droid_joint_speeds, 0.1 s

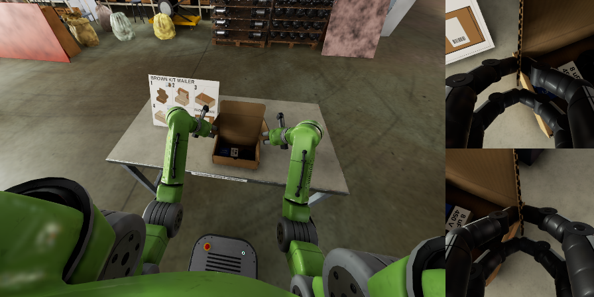R joints 1 -12 54 89 52 -113 109, 590 -137 174, 60 26 -76, 40 -92 1, 0, tips 19 -5 145, 18 7 146, -18 4 145, -18 -5 145. L joints 1 -22 73 73 50 -105 101, 593 138 173, 59 -27 -76, -42 -91 0, 0, tips 19 5 145, 18 -7 145, -18 -5 145, -18 5 145. Torso joints 673. Base. Camera 105 10 710, 58 8 -81, 14 -99 0

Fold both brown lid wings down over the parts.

[-0.49, -0.32, -0.17, 0.41, -1.02, 0.59, 0.56, 1.00, 0.000, 0.000, 0.000, 0.000, 0.000, 0.000, 0.000, 0.000, 0.000, 0.000, 0.000, 0.000, -0.48, -0.42, -0.15, 0.50, -0.98, 0.65, 0.64, 1.00, 0.000, 0.000, 0.000, 0.000, 0.000, 0.000, 0.000, 0.000, 0.000, 0.000, 0.000, 0.000, 0.000, 0.000, 0.000, 0.00]
